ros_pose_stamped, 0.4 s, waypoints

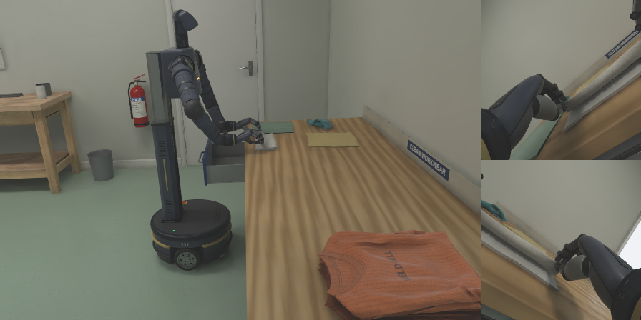R 479 -261 842, 82 5 -57, 56 11 82, 0, tips 17 44 122, 21 58 125, 3 56 125, -13 51 122, -28 54 109. L 466 -30 842, 82 3 -57, -57 11 -82, 0, tips 17 -45 122, 20 -60 126, 4 -56 124, -13 -53 121, -28 -55 109. Base. Camera 479 -2319 1490, -5 94 -34, 100 4 -4
right_pose: {position: {x: 0.4795, y: -0.2615, z: 0.8422}, orientation: {x: 0.582, y: 0.666, z: 0.329, w: 0.330}}
right_gripper: {position: 0.0000}
right_thumb: {thumb_x: 0.0166, thumb_y: 0.0440, thumb_z: 0.1220}
right_index: {index_x: 0.0211, index_y: 0.0584, index_z: 0.1255}
right_middle: {middle_x: 0.0034, middle_y: 0.0556, middle_z: 0.1250}
right_ring: {ring_x: -0.0127, ring_y: 0.0508, ring_z: 0.1215}
right_little: {little_x: -0.0277, little_y: 0.0535, little_z: 0.1094}
left_pose: {position: {x: 0.4662, y: -0.0300, z: 0.8420}, orientation: {x: -0.597, y: 0.652, z: -0.300, w: 0.357}}
left_gripper: {position: 0.0000}
left_thumb: {thumb_x: 0.0171, thumb_y: -0.0449, thumb_z: 0.1217}
left_index: {index_x: 0.0203, index_y: -0.0597, index_z: 0.1256}
left_middle: {middle_x: 0.0038, middle_y: -0.0557, middle_z: 0.1240}
left_ring: {ring_x: -0.0125, ring_y: -0.0530, ring_z: 0.1213}
left_little: {little_x: -0.0278, little_y: -0.0547, little_z: 0.1093}
base: {forward: 0.0000, left: 0.0000, turn_left: 0.000}

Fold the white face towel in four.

right_pose: {position: {x: 0.4771, y: -0.2623, z: 0.8391}, orientation: {x: 0.581, y: 0.665, z: 0.330, w: 0.332}}
right_thumb: {thumb_x: 0.0172, thumb_y: 0.0537, thumb_z: 0.1181}
right_index: {index_x: 0.0202, index_y: 0.0485, index_z: 0.1219}
right_middle: {middle_x: 0.0039, middle_y: 0.0515, middle_z: 0.1232}
right_ring: {ring_x: -0.0127, ring_y: 0.0507, ring_z: 0.1216}
right_little: {little_x: -0.0276, little_y: 0.0540, little_z: 0.1094}
left_pose: {position: {x: 0.4632, y: -0.0295, z: 0.8387}, orientation: {x: -0.596, y: 0.652, z: -0.300, w: 0.360}}
left_thumb: {thumb_x: 0.0164, thumb_y: -0.0529, thumb_z: 0.1187}
left_index: {index_x: 0.0205, index_y: -0.0505, index_z: 0.1221}
left_middle: {middle_x: 0.0041, middle_y: -0.0531, middle_z: 0.1229}
left_ring: {ring_x: -0.0126, ring_y: -0.0534, ring_z: 0.1213}
left_little: {little_x: -0.0280, little_y: -0.0551, little_z: 0.1093}
